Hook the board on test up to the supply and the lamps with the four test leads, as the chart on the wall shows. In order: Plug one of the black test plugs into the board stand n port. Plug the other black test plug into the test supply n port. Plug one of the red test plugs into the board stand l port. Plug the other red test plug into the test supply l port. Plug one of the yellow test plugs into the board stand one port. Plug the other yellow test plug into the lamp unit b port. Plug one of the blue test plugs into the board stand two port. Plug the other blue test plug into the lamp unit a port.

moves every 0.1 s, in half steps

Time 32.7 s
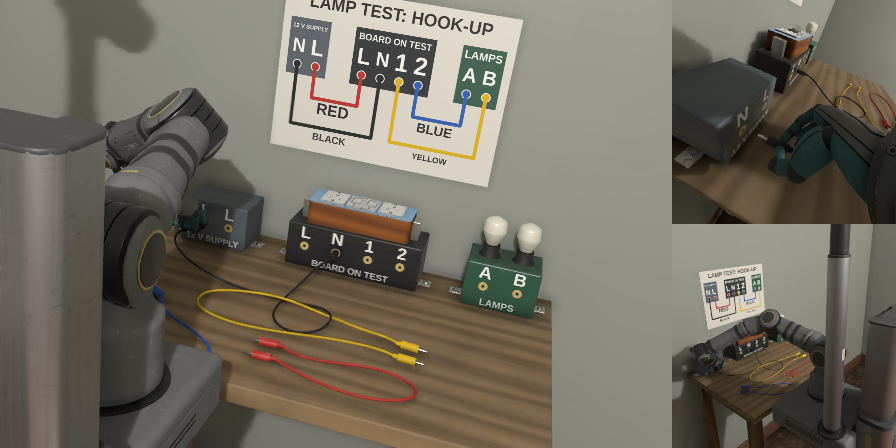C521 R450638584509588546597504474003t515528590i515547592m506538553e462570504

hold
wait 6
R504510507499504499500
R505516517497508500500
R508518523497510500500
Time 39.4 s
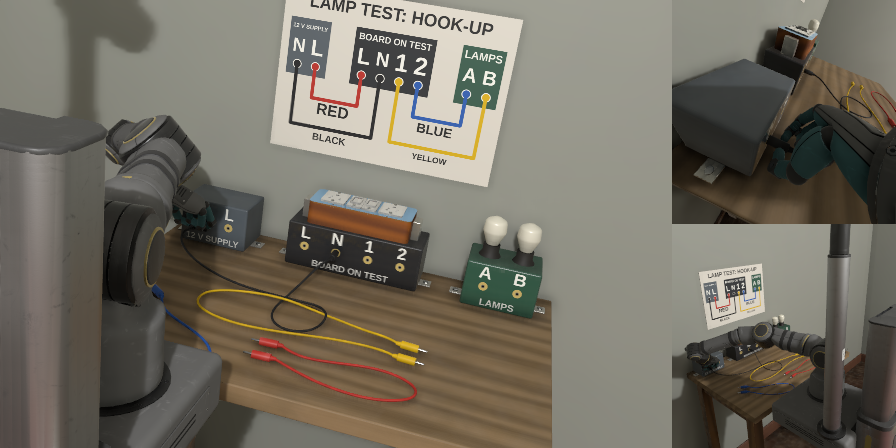C521 R452641592511589543595504469007t514525591i515551592m506538553e453580507

R500484489t500493500i499508499m500499506
R499470482t500496500m500499507
R498456475
R498450472t500501500m500500504
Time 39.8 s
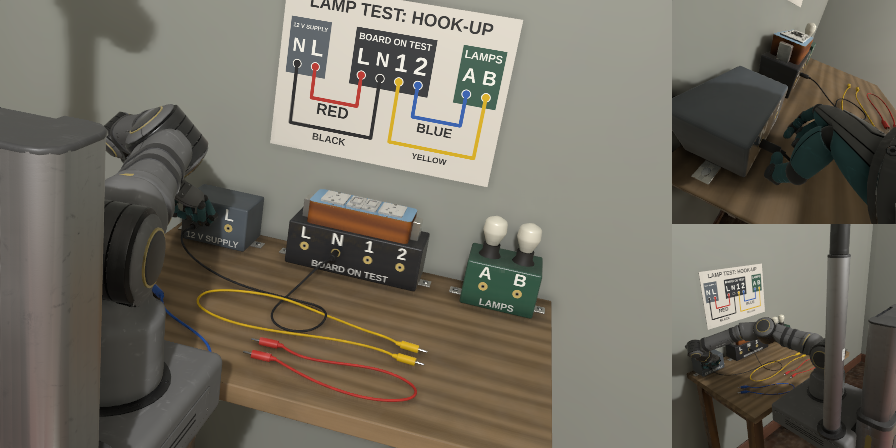C521 R452636590511589544595504469015t514520591i514558591m506536560e455576506

R498452475
R499468482
R500484489
hold
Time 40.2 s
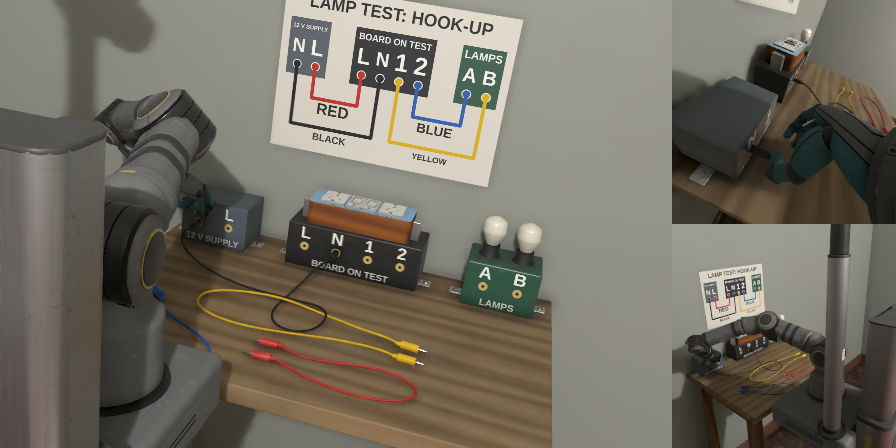C521 R451630588511589544595504469014t514521590i514558591m506536562e458571505

hold
hold
R509482483500496500500
R519464465500488500500
R535454441501476501500e573420457
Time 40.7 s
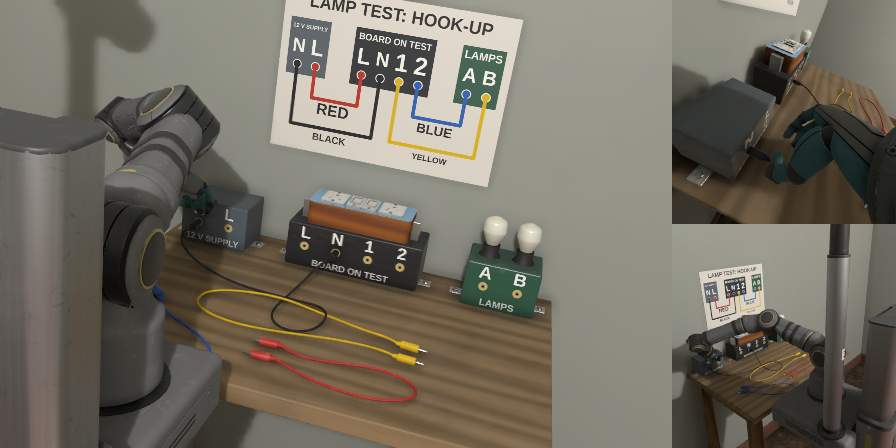C521 R452628586510589544595504471014t514521590i514558591m506536562e460567504

R552458422501462501500e594404433
R566472402500450500500
R579484389500442500500
R588494381500436500500
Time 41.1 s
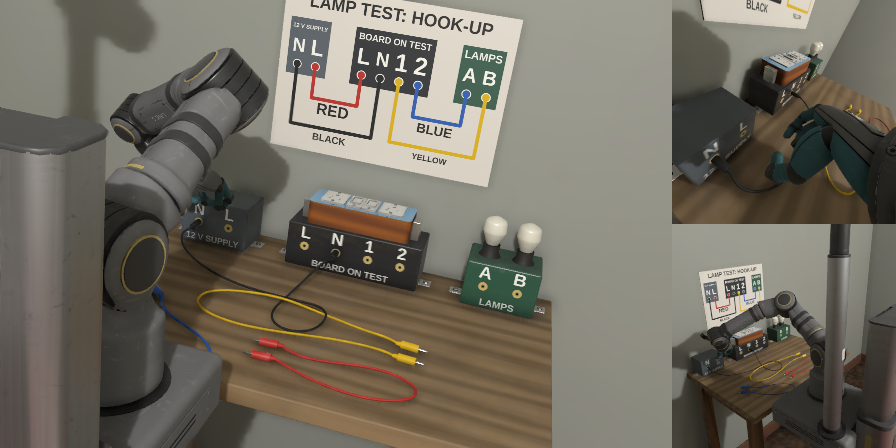C521 R459623576501589546599504489014t514521590i514558591m506536562e476551490

R596500384500432500500e570410351
R609504403500428500500
R619506421497426500500
R624506427497428500500
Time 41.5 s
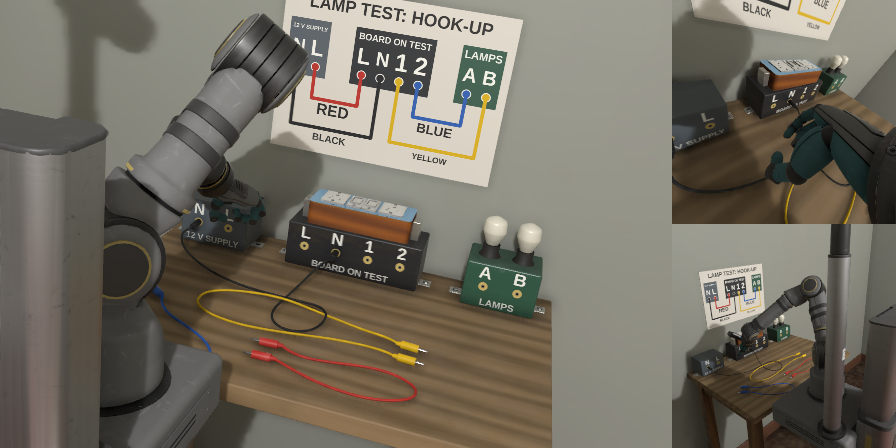C521 R475622558483588544595503530014t514521590i514558591m506536562e487538466

R624504421499434501500
R619504407501440501500e499474387
R610504396501444501500e472468410
R603504388501446501500e436458451
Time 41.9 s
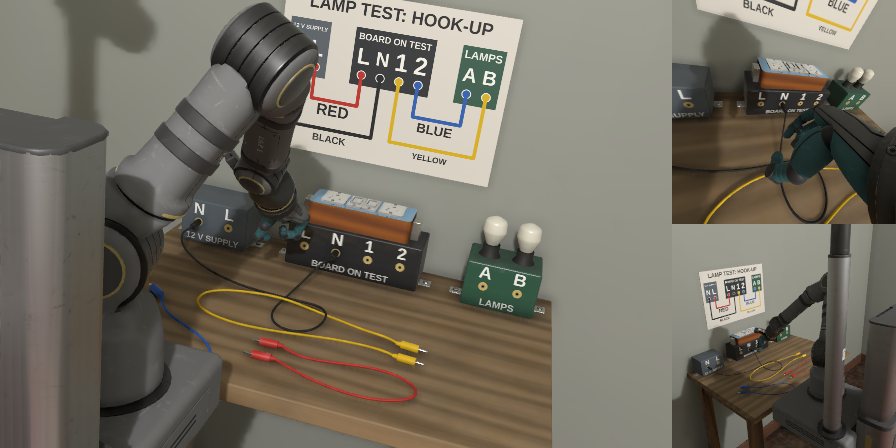C521 R493623544470589535580504560014t514521590i514558591m506536562e488534448

R598504385501448501500e428458481
R588506381501448501500
R575512377501446501500
R553530376501446501500
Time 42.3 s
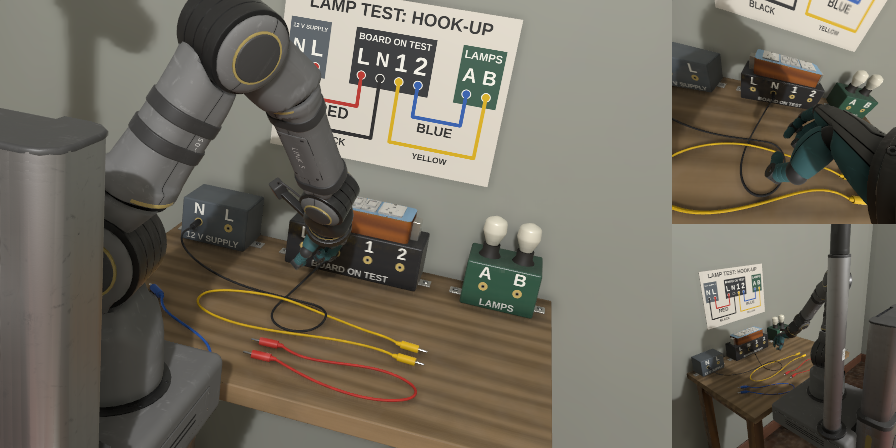C521 R507623526461589526560503580014t514521590i514558591m506536562e481529444

R526550380500446503500
R492562402499450501500
R464564429499456501500
R455560457499466501500
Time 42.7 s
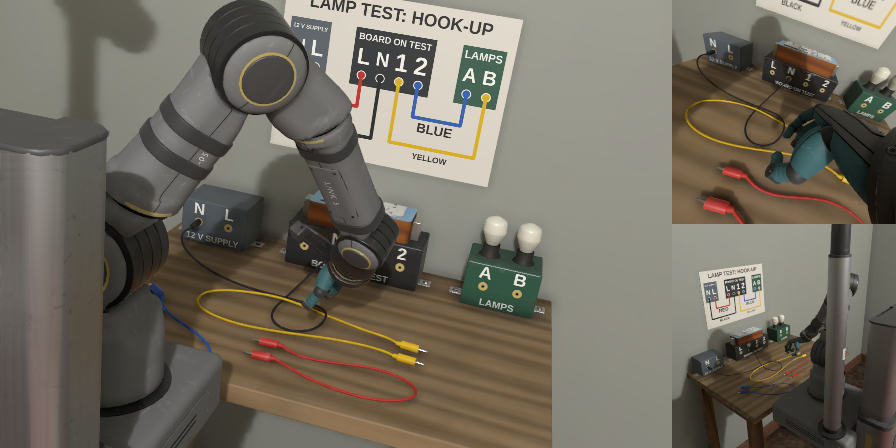C521 R508631509456588514536503593014t514521590i514558591m506536562e487533439

R458552477499476501500
R473536490
hold
hold
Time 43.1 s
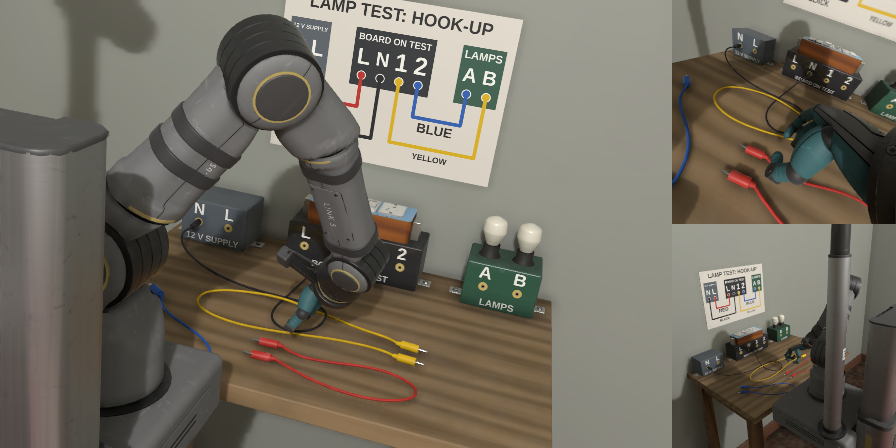C521 R502637505454588509526504596014t514521590i514558591m506536562e491535437

hold
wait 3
R504502504
R504504504
hold
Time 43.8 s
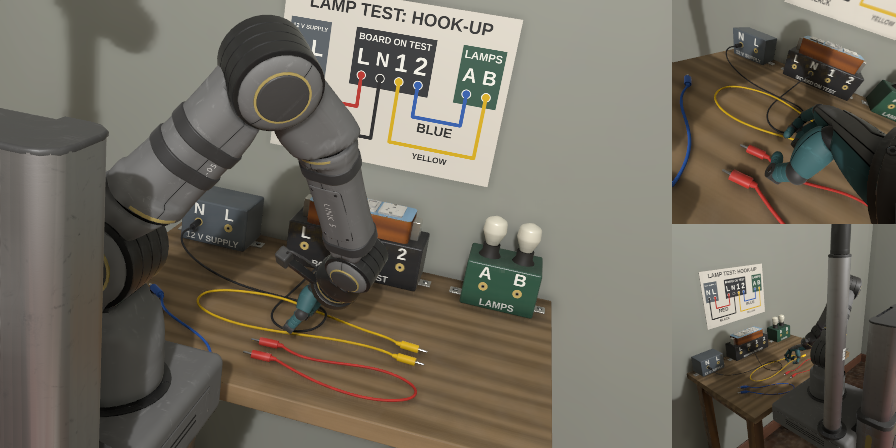C521 R502637506454588509526504597014t514521590i514558591m506536562e491536438

hold
hold
R503520503501498501500
R504538504501496501500
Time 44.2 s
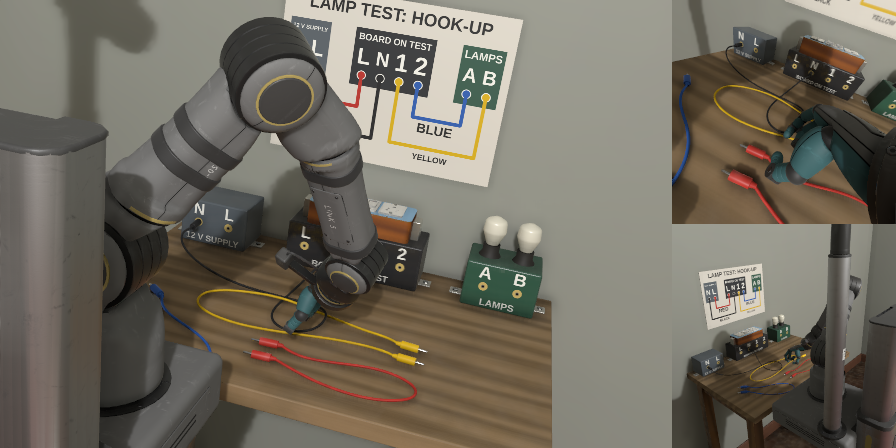C521 R502639506454588509525504597014t514521590i514558591m506536562e492536437

R506552506501494501500
R507554504500494500500
R506548503500494500500
R503538503500494500500
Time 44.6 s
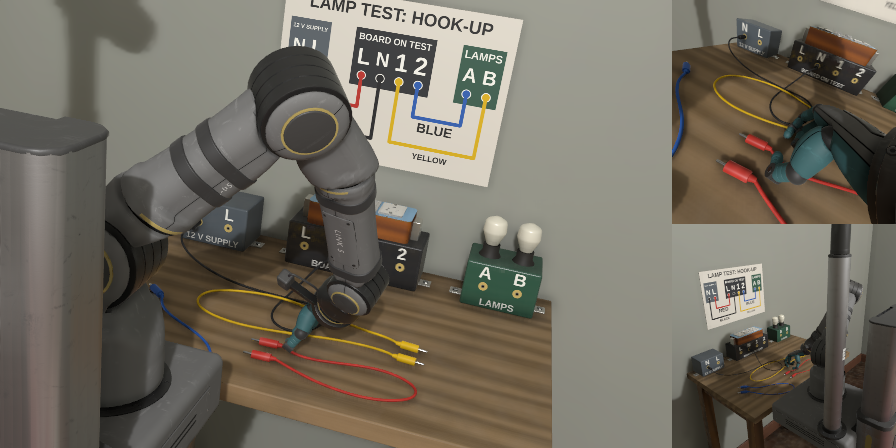C521 R502646506453588508522503597014t514521590i514558591m506536562e499542437

R504528501
R503518503
R500512503
R493508504
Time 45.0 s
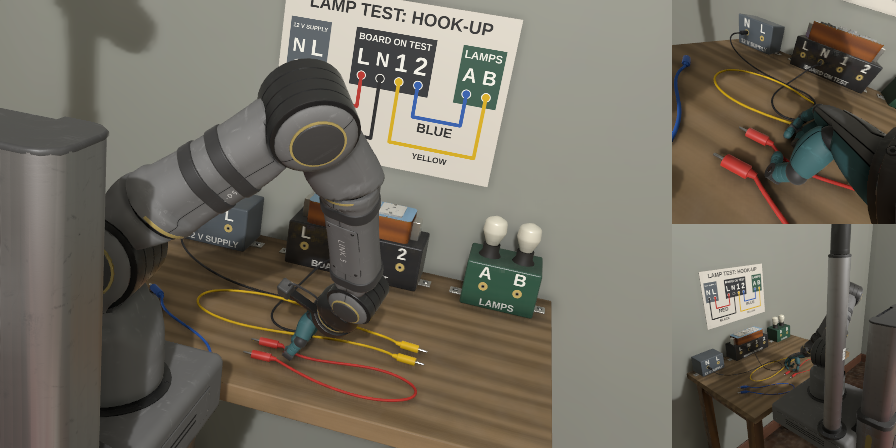C521 R502649507453588507521503598014t514521590i514558591m506536562e501545438

R482506504
R472504508
R467504507
R470504507
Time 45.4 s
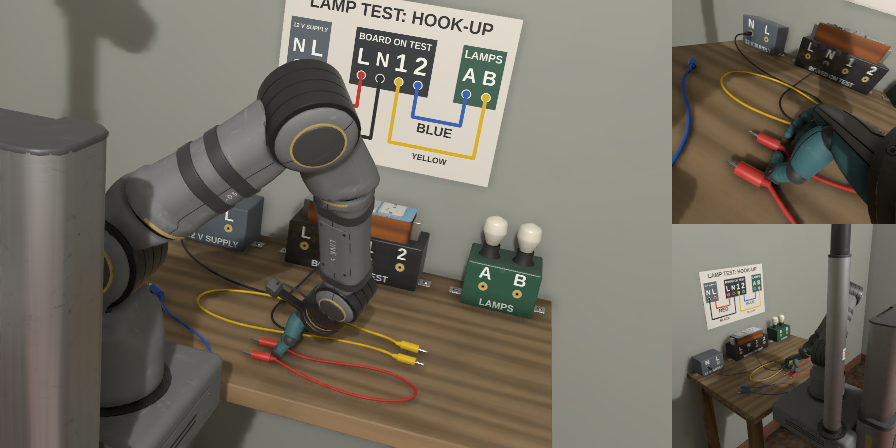C521 R498649508453588507521503598014t514521590i514558591m506536562e501545437

R480504505
R490502504
hold
hold
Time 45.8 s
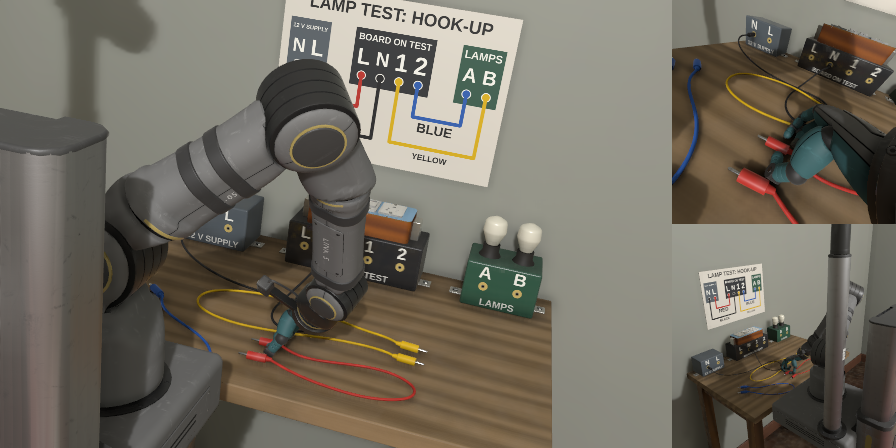C521 R495649508453588507521503598014t514521590i514558591m506536562e501545437

hold
hold
R503504500t500505500i500496500
hold
Ri500496501
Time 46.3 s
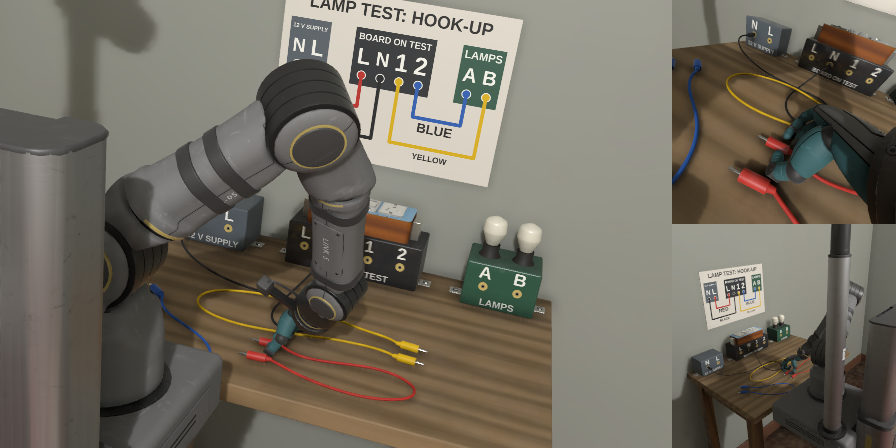C521 R495649508453588507521503598010t514524591i514555591m506536562e501545437

Ri500496501
Ri500495500
Rt500502500i500495500
Ri501495500
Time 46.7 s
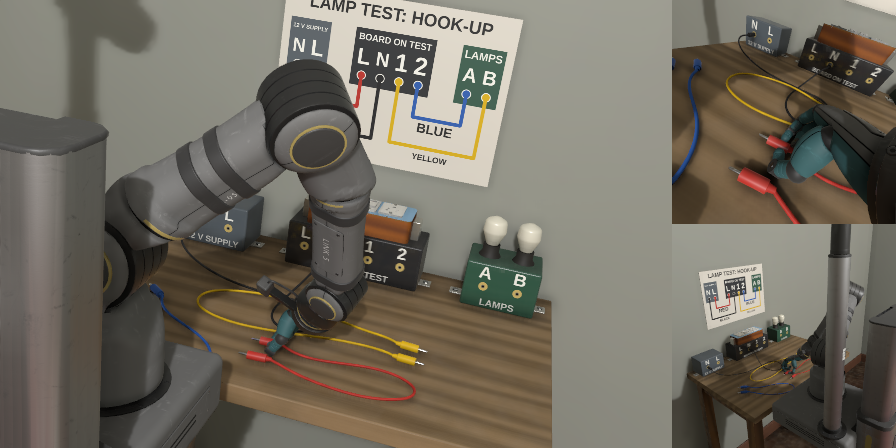C521 R495649508453588507521503598005t514526591i515550592m506536562e501545437

Rt501503500i501495500
Rt500499499i500499499
Rt500501498i500498498m500500499
Rt501504497i501496497m500500497
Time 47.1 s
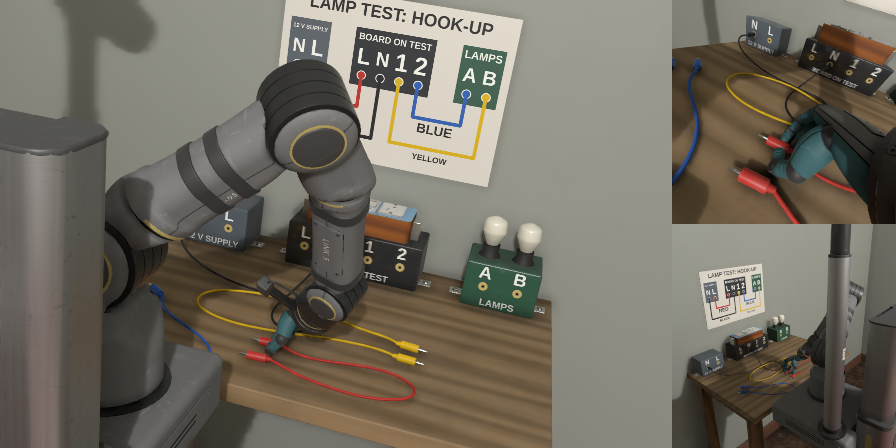C521 R495649508453588507521503598004t514526590i515548592m506536562e501545437

Rt501503499i501497499
Rm500500497
Rm500500497
Rt500503500i500497499
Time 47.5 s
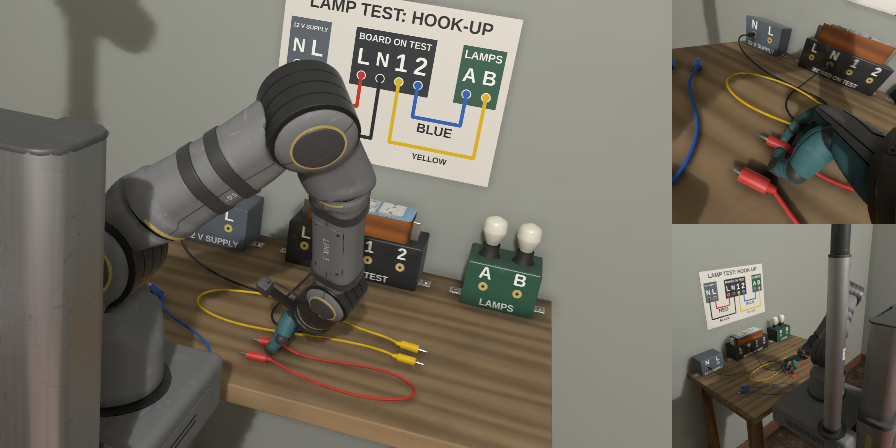C521 R495649508453588507521503598003t515527590i516548592m506537558e501545437

Rm500500498
hold
hold
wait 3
R515486510t501506498i501495498m500501499
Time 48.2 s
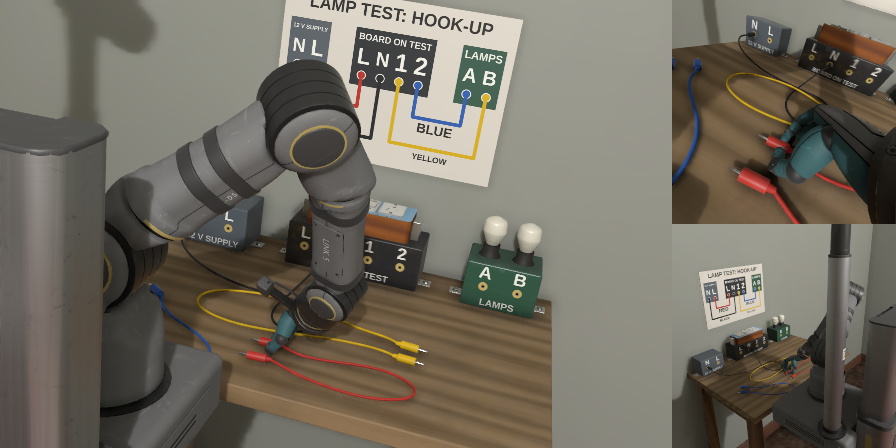C521 R495649508453588507521503598003t515527591i515548592m506537556e501545437

R529468522500504500500i501494497m500501498
R545452537500514500500t500506497
R550444549500528500500i501494497m500500498
R546442559500540500500
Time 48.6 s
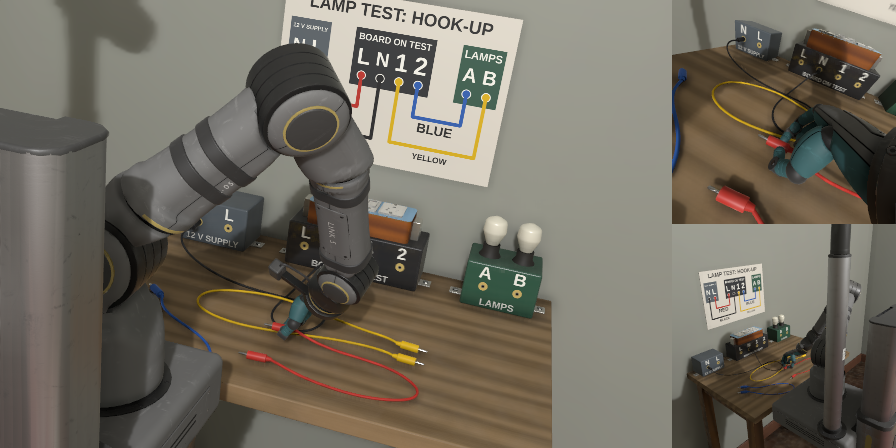C521 R500643512454588509526503596003t514528590i515547592m506537554e498541439

R536442566500550500500t501506498
R522444577501558499500
R511450586500564500500t501507497i501493496
R500466592500566500500t501508496i502492495m500501499e549548458
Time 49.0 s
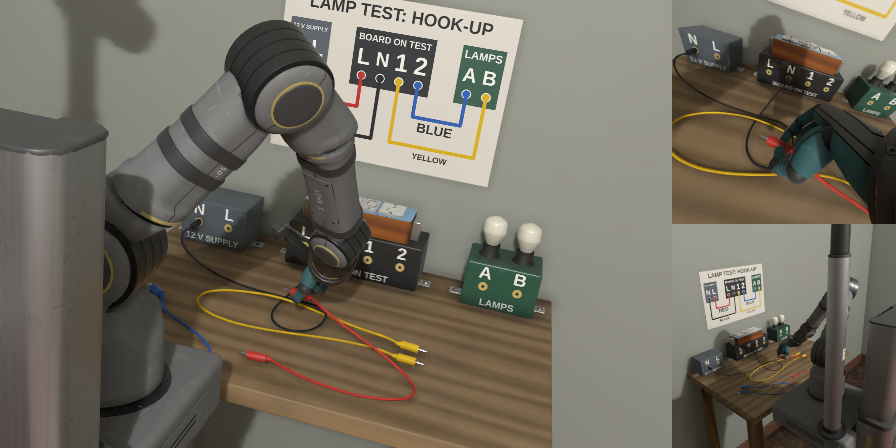C521 R504635522458588521549503587002t515528590i515547592m506537553e493537441

R493476596499566501500t501510495i502490494e584586460
R492482597500568500500t501511495i502489494e598604486
R489482597501572499500t502512494i501488493e577592536
R480490589501574499500e548566581
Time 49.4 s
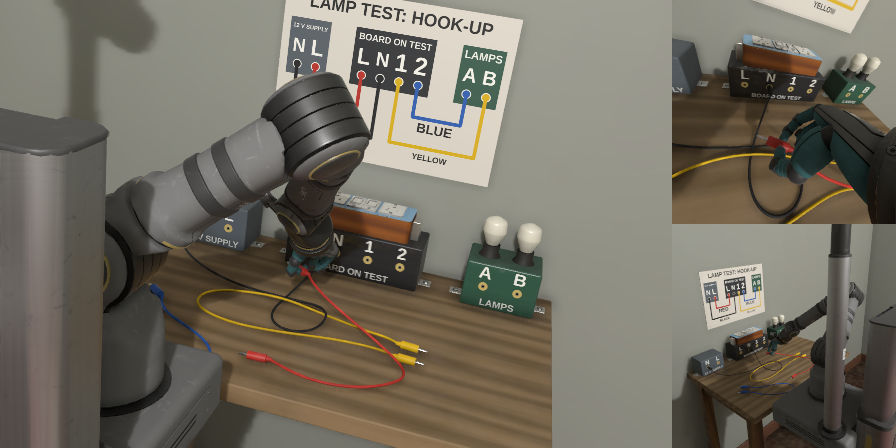C521 R503631539468588534579505562002t514528590i517547592m506538552e505549438

R472498577503576497500e522542609
R474504568503576497500e502530626
R478510566503574497500e490528636
R488518571501572499500e478536641
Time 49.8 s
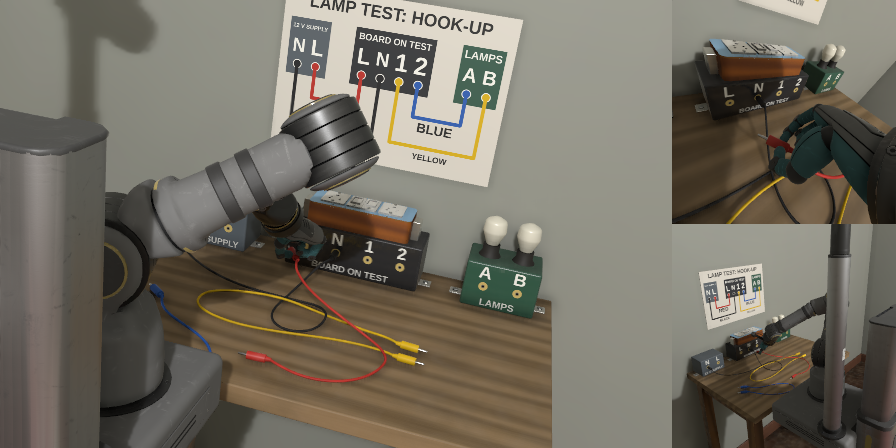C521 R500631551485588545596504526002t515528590i516547592m506538552e508555454

R495526578500568500500e468546645
R502532579500564500500e461554638
R505534576499558499500e454556625
R508532565499548499500e455554605
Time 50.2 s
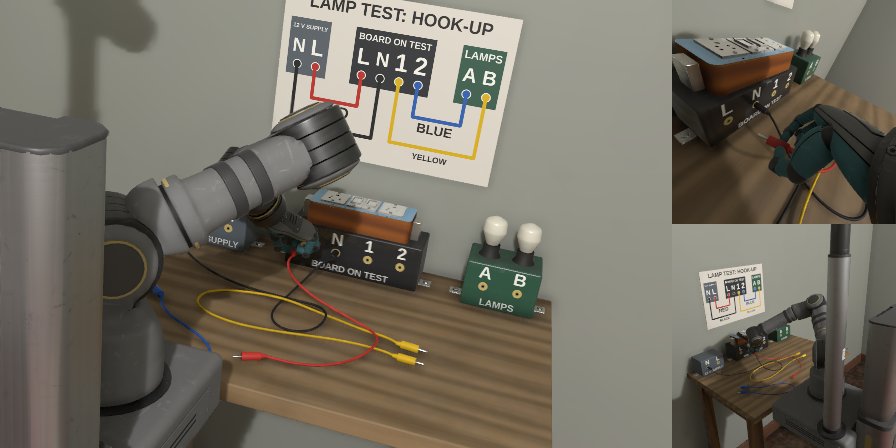C521 R500635563501588547600504491002t515528590i516547592m506538552e503562474

R506530555499536499500
R507522538501522499500
hold
R503506509501504499500
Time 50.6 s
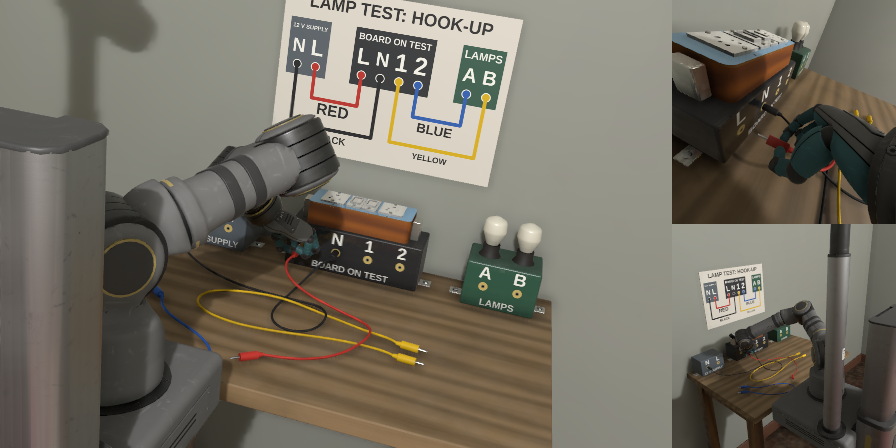C521 R501638570509588546597503475002t515528590i516547592m506538552e499568484

Rt502508496i501492496
Rt501506498i500495498
Ri500495497
Rt501506498
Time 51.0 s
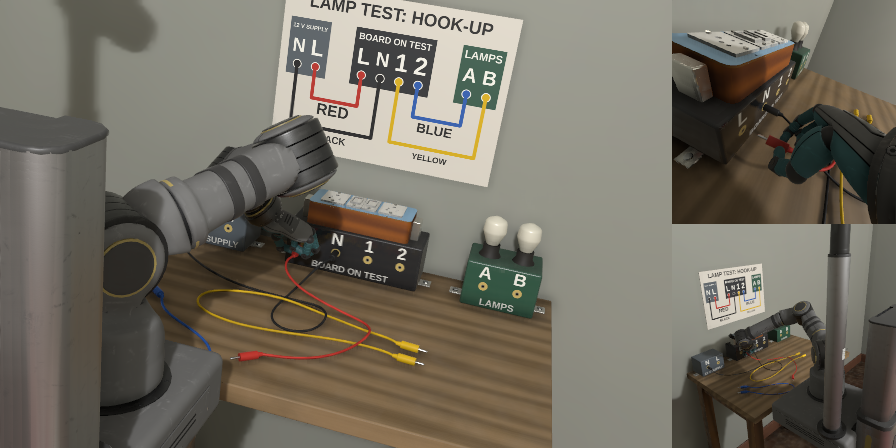C521 R501638570509588546597503475003t515528590i516547592m506538552e498569484

hold
hold
R501502499
hold
hold
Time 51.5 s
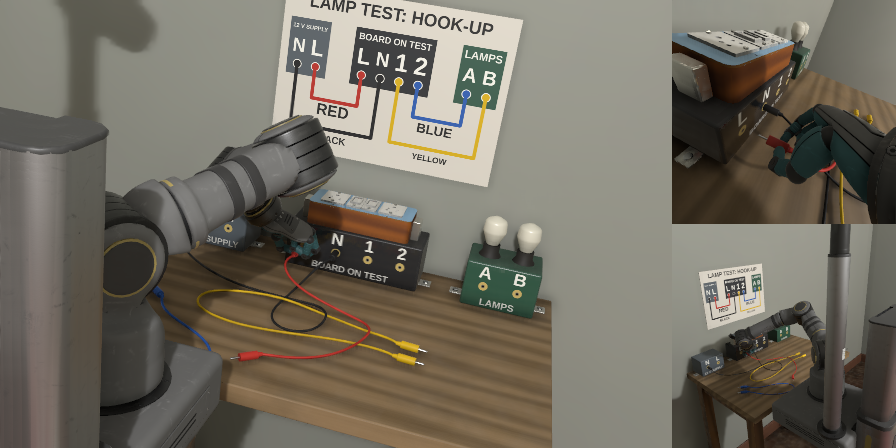C521 R501638570509588546597503475003t515528590i515547592m506538552e499569484

hold
hold
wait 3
R506510509499504501500
R507516518497506503500
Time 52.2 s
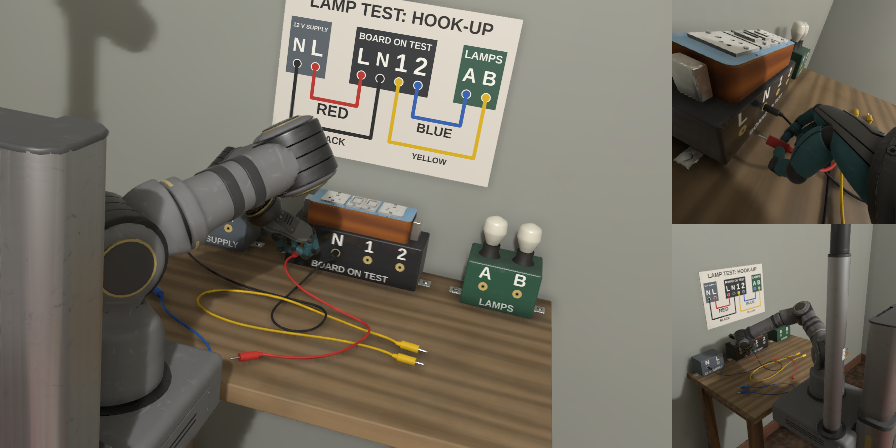C521 R501639571509588546597503474003t515528590i515547592m506538552e498569485

R508518523494510503500
R508512523494510503500
R507506518
R504504516
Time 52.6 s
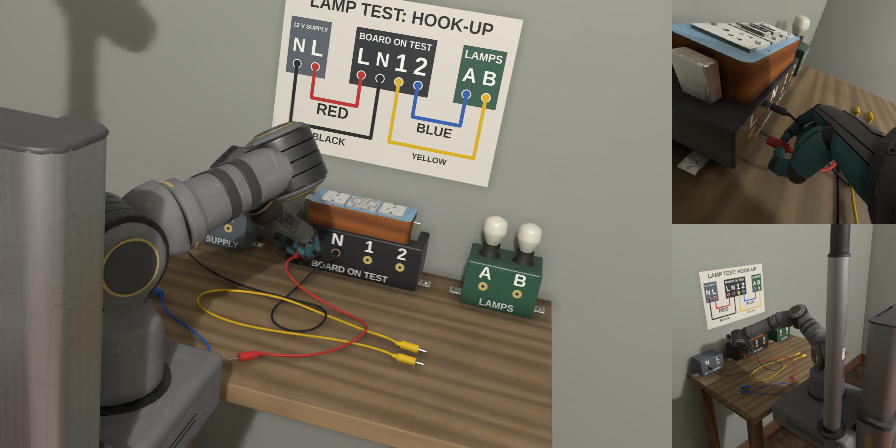C521 R502640574510590543595504470003t515528590i515547592m506538552e496572489

R504502513
R504502510
R504502510
R504502507
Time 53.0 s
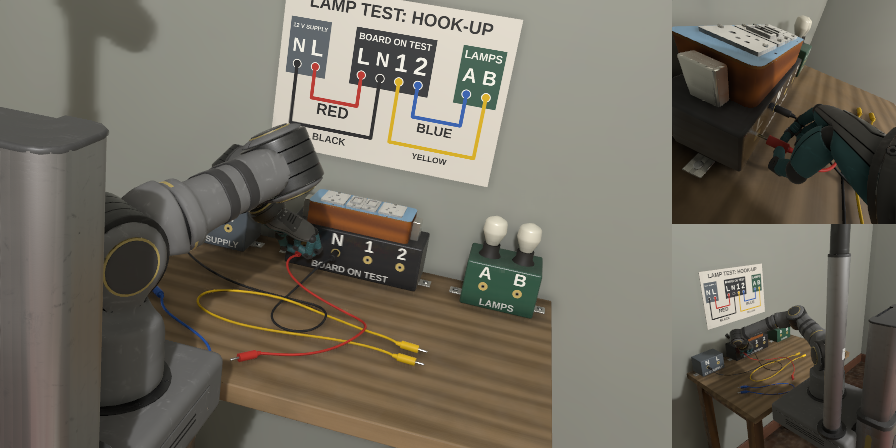C521 R502640576510590543595504469003t515528590i515547592m506538552e495573490

hold
hold
hold
hold
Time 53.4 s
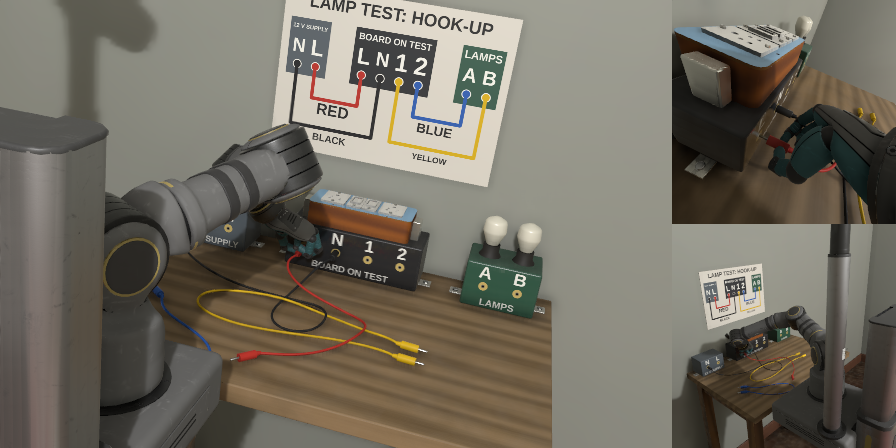C521 R502640577510590543595504469003t515528590i515547592m506538552e494573490

hold
R504502501t501508497i501492496
R503502503
hold
R501502504t502508496i502492495
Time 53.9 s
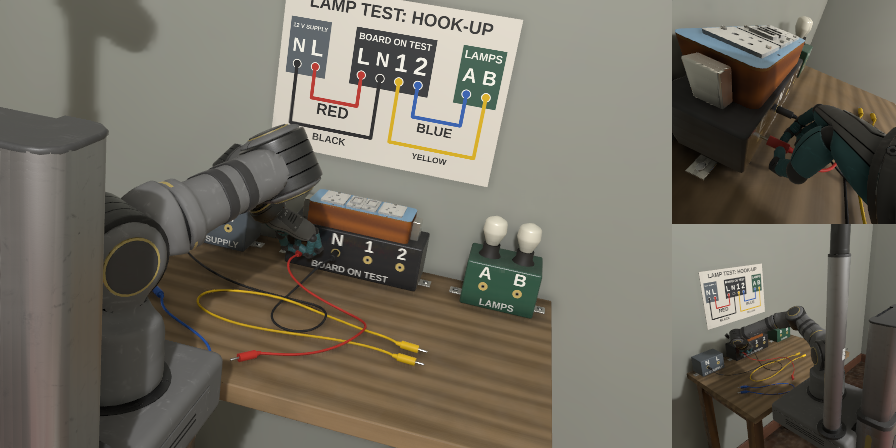C521 R503640577510590543595504469003t514528590i515547592m506538552e494574490

hold
R503502506t502510495i502490494
R503502506t503512494i502489493
R503502509t503513494i502487492
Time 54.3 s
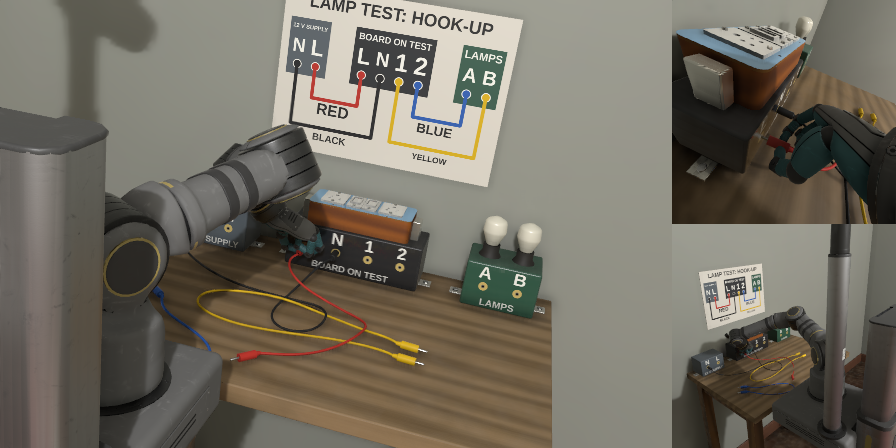C521 R503640577510590543595504469002t514528590i516547592m506538552e494574491

R503502511t503515493i502486491
R504502513t503516491i503485490
R503500514t503517490i503484489
R503500514i504484489
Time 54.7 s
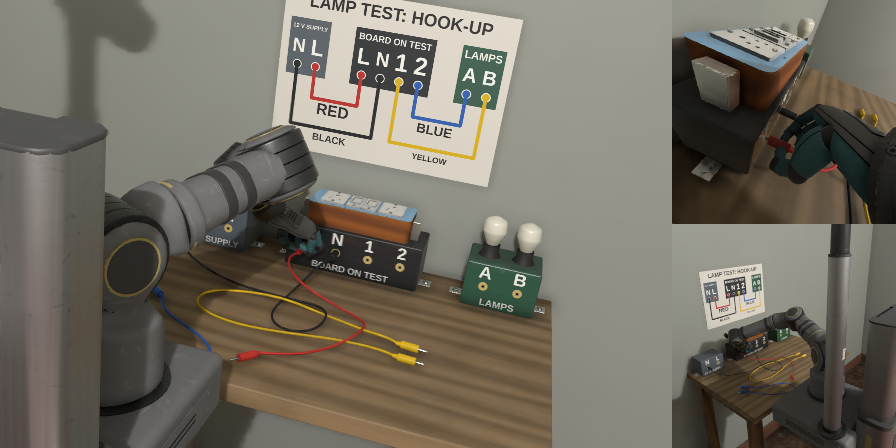C521 R503640578511590543595504469002t514528590i516547592m506538552e493574492

R503500514t504517491
R503502514
R503504514
R503506514
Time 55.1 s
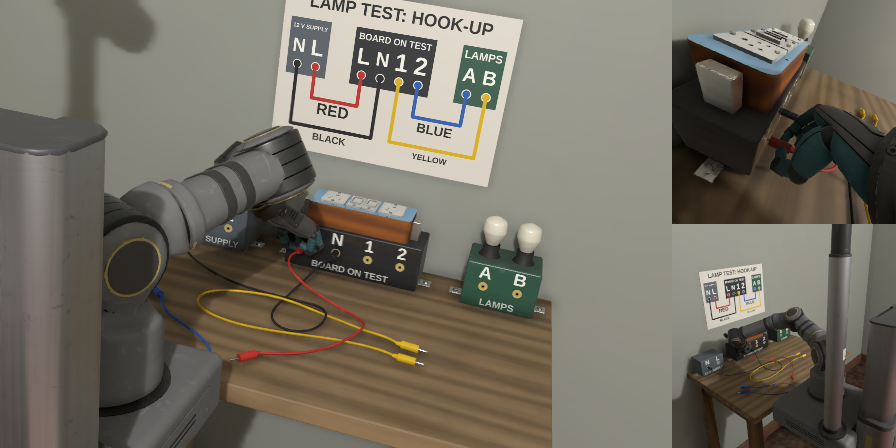C521 R503640579511590543595504469002t513529590i515547592m506538552e492575492

R504508516
R503508514500500500500
hold
R501504510
R503504511
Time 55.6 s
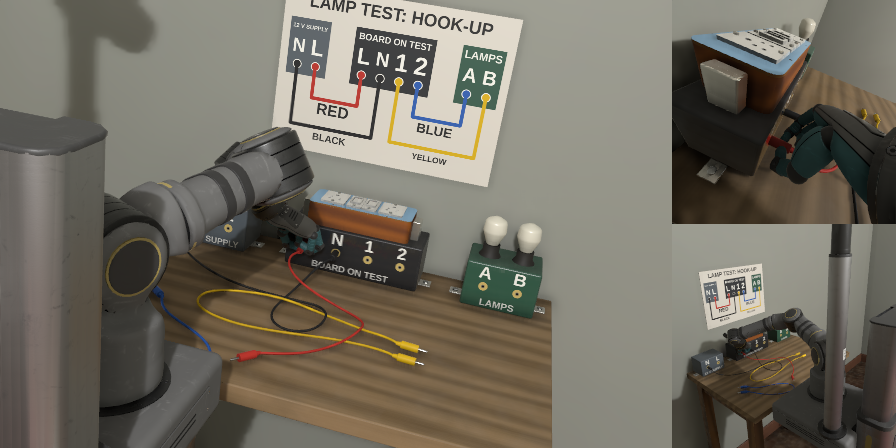C521 R503640580511590543595504469002t513529590i515547592m506538552e492575493

R503502511
hold
hold
hold
R503504503
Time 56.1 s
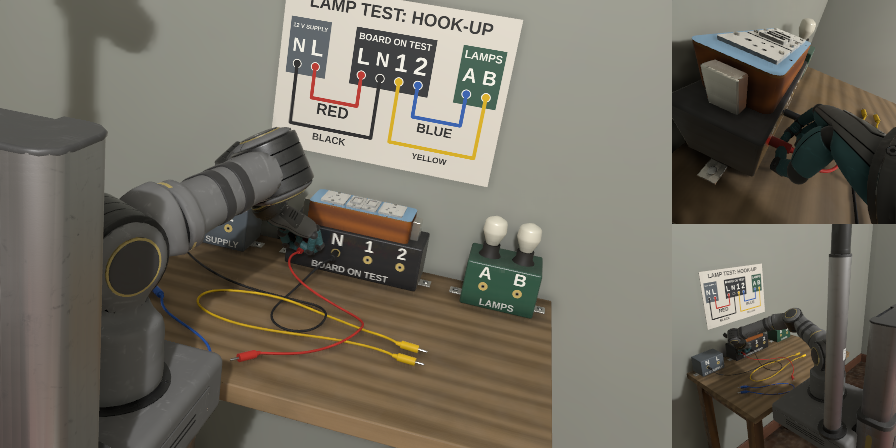C521 R503640580511590543595504469002t513529590i515547592m506538552e492575493

R503504494
R503504492
R503504492
hold
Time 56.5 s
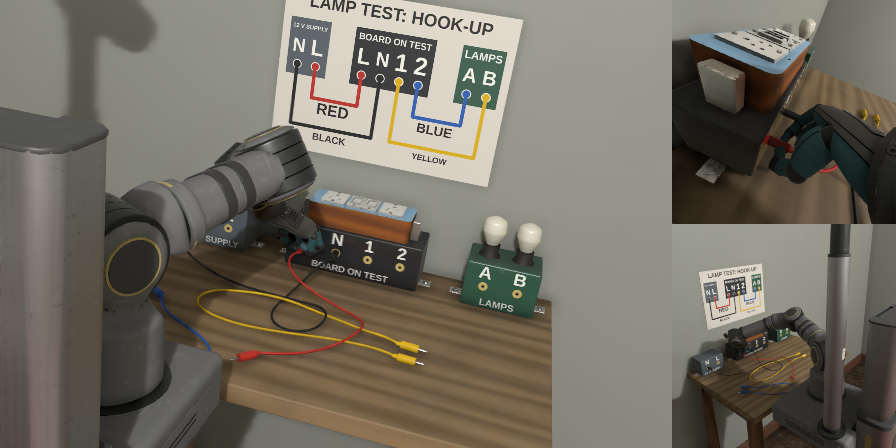C521 R503640580511589543595504469002t515528590i515547592m506538552e493575492

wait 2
Rt502513493i503488492
R503502497t501505498i501495498
Rt500499500i500501500
Rt500499500
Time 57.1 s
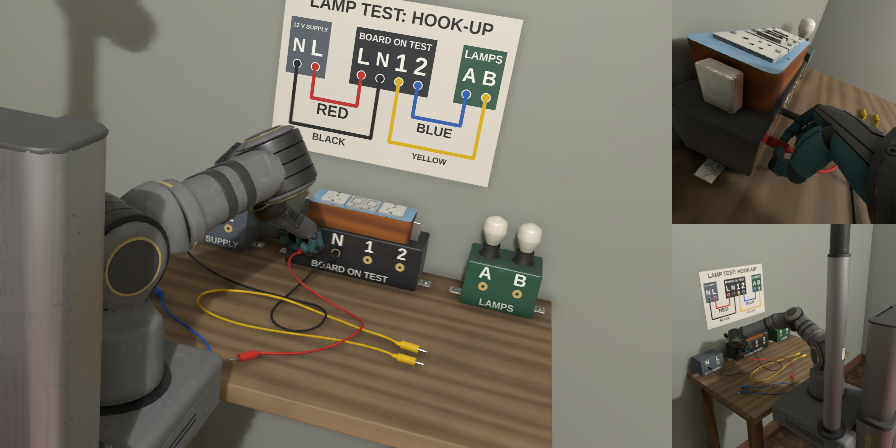C521 R503640579511590543595504469003t515527591i515547592m506538552e493574492

Rt500498500i500502500
R501502499t500498500i500502500
R501494496t500495500i499507500m500499501
R500486492t499492499i499509499m500499505
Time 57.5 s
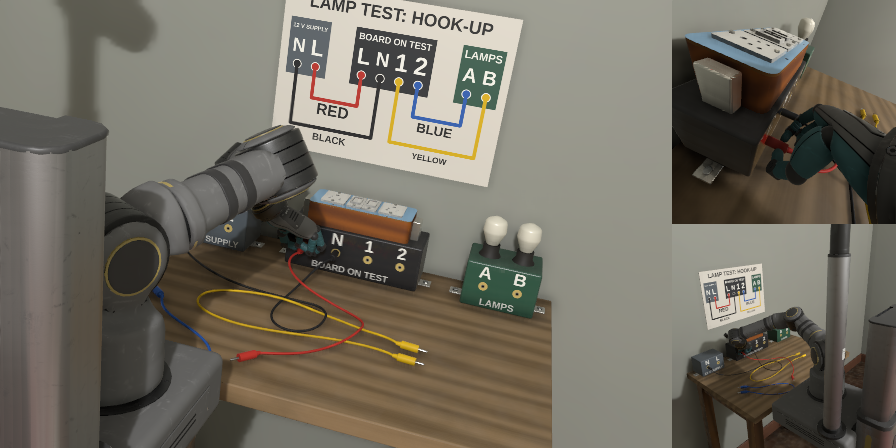C521 R503640579511590543595503469010t515523591i515552592m506538553e493574492

R499470484t499495500m500498506
R496458479t499499500m500499507
R496452476e506470483
R495454477t500502500m500500504e504472485
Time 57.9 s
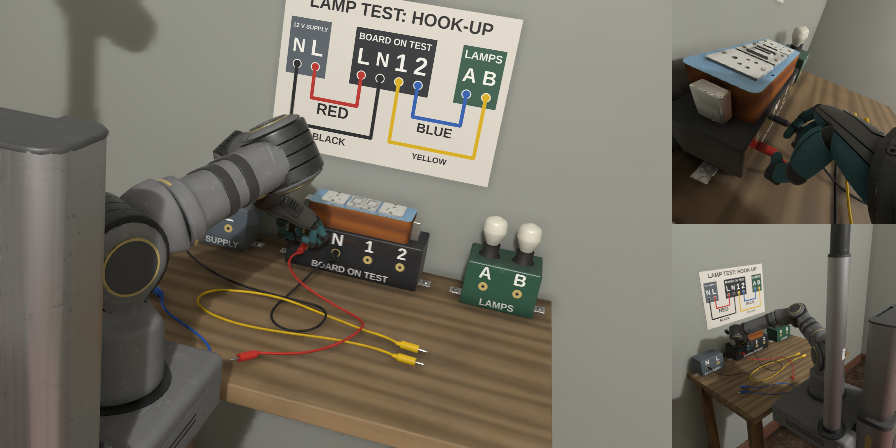C521 R502634576511590543595504469015t514520591i514558591m506536560e494570489

R499468482e502480490
Re497488497
hold
R501500499
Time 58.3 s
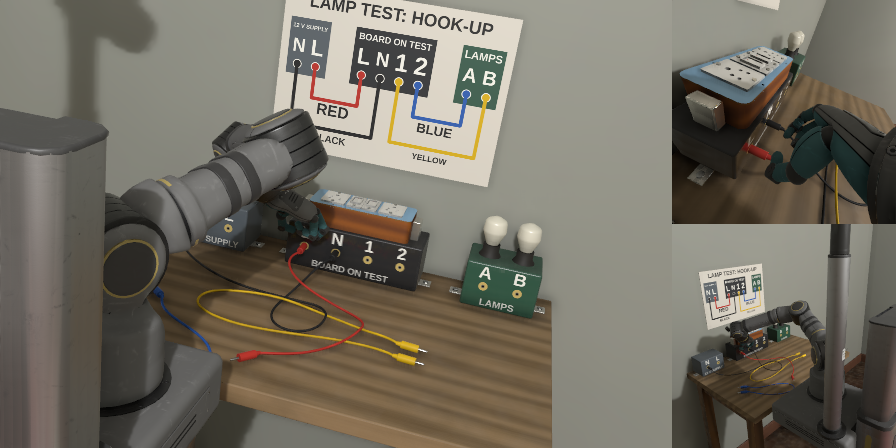C521 R502630574511590543595504469014t514521591i514558591m506536562e495568487

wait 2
Re486490508
Re474474511
Re460456514
Re450448515
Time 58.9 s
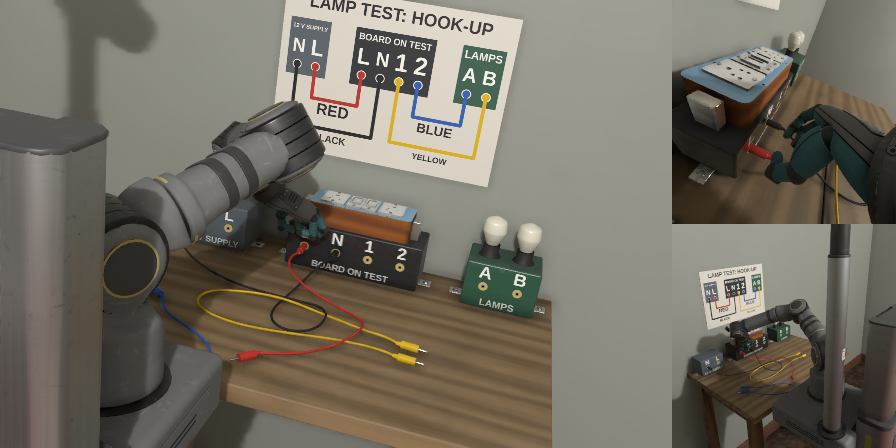C521 R502630574511590543595503469014t514521591i514558591m506536562e493565488

Re445448515
R502488490500496500500e455446499
R502472476500490500500e473440478
R501464460500478500500
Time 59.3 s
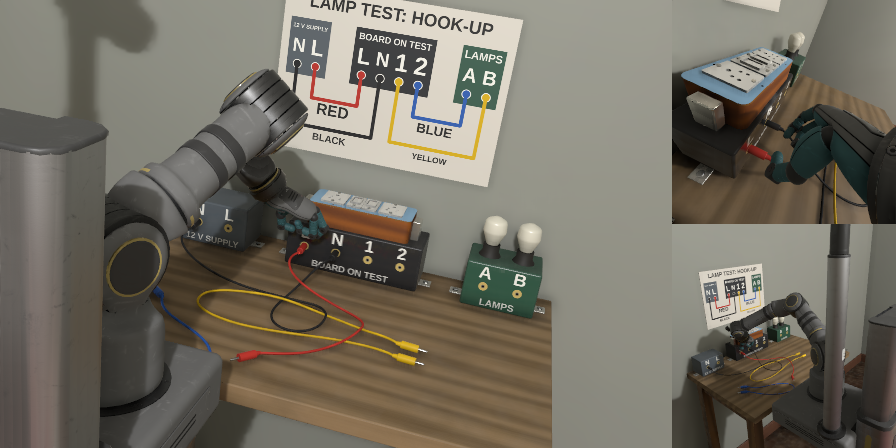C521 R502630574511590543595503470014t514521590i514558591m506536562e487556487

R501464452500464500500
R502472445500452500500
R501480438500440500500
R501486429500432500500
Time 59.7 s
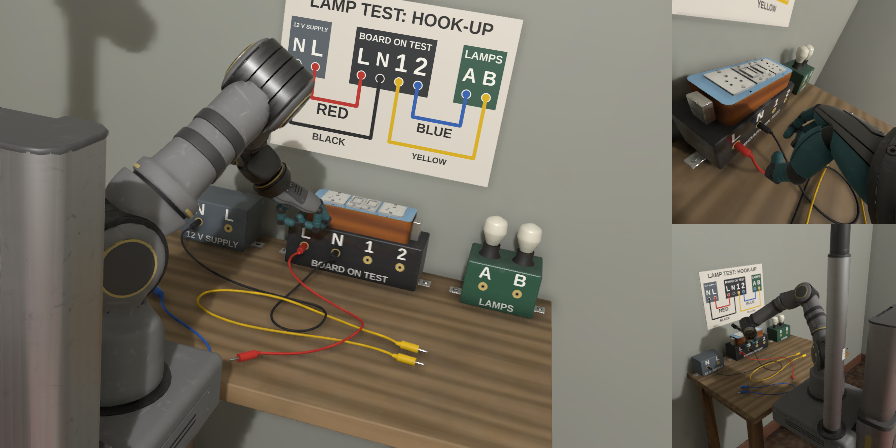C521 R501624566501589545600503492014t514521590i514558591m506536562e489545476

R500492422500426500500
R500496417500424500500e486442394
R498500415499422501500
R497502414499420501500
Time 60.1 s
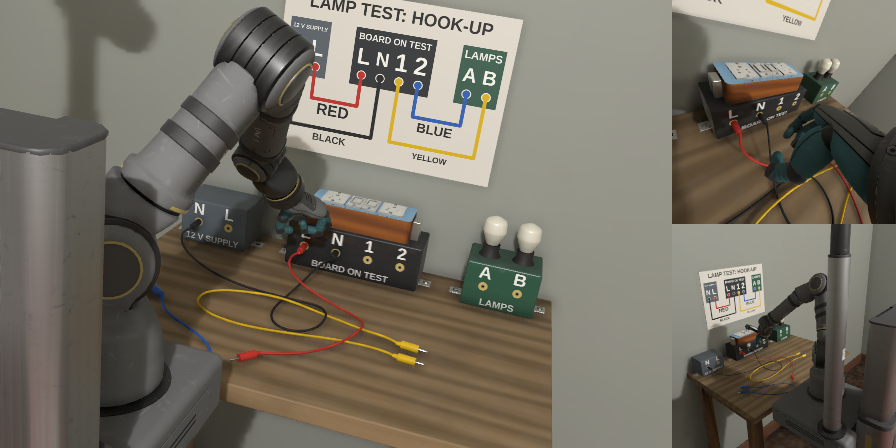C521 R500622554484589542595502532014t514521590i514558591m506536562e488536459

R498504415500420503500
R498504415500420503500
R500504417500420503500
R498502418501420501500
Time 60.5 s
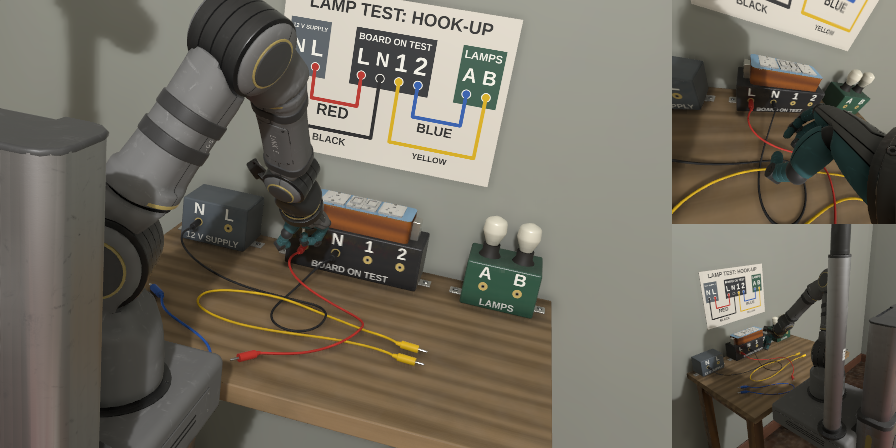C521 R499622540467589531573503568014t514521590i514558591m506536562e482530449

R498500418501420501500
R498502418500420503500
R500502419500420503500
R500506419499418501500
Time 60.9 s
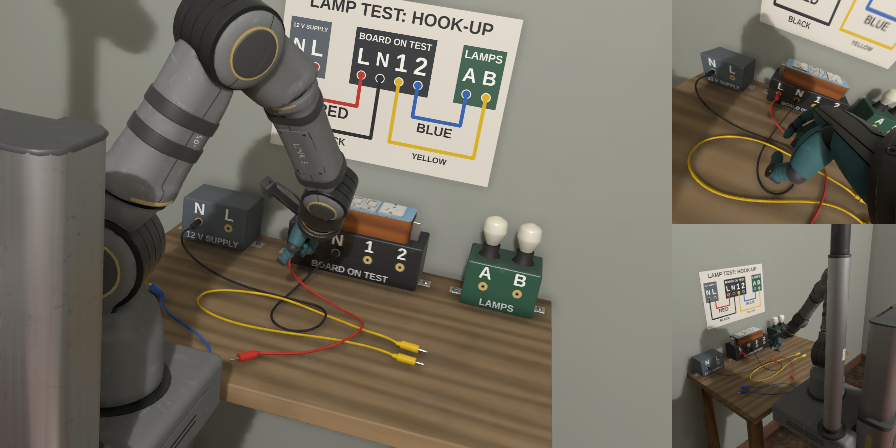C521 R498622527457589515539503592014t514521590i514558591m506536562e480529446

R501510421499418501500
R500518425499418501500
R500526428499420501500
R498536435499422501500
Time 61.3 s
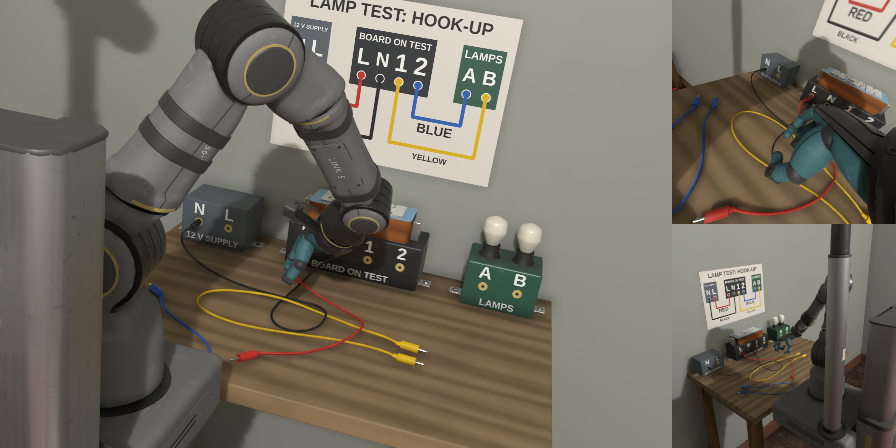C521 R497624514454589496496503600014t514521590i514558591m506536562e486532444

R495544441499422501500
R492548452499428501500
R489550460499434501500
R488550470499442501500
